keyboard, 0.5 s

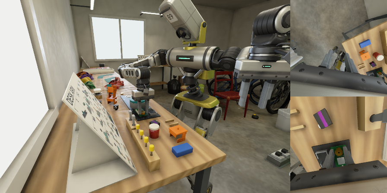R -12 309 665, 0 100 0, -92 0 -40, 29. L 309 143 360, 0 100 0, -95 0 31, 38. Base. Camera 352, 0 32 95, 100 1 0

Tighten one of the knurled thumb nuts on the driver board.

R> d2 w1 q25 x10
